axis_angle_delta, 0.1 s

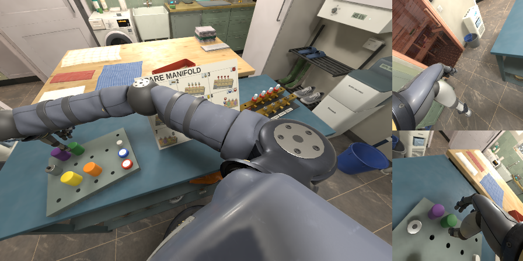R 646 106 98, 0 -1 -100, 98 -20 0, 50, tips 15 14 125, 24 79 126, 7 80 126, -10 40 66, -21 39 59. L 297 558 239, 0 0 -100, -88 -48 0, 96, tips 15 12 123, 21 -106 124, 4 -106 125, -13 -107 122, -28 -104 102. Base. Head -45 52. Camera 103 -52 525, 43 -43 -79, -71 -70 0

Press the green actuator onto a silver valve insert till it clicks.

right position: 0.0 -0.1 -0.5; rotation: 0.53 -0.36 -0.77 0.2; thumb: 0.0 0.0 0.0; index: 0.0 0.0 0.0; ring: 0.0 0.0 0.0; little: 0.0 -0.1 0.0
left position: 0.0 -0.1 0.0
base: 0.0 0.0 0.0
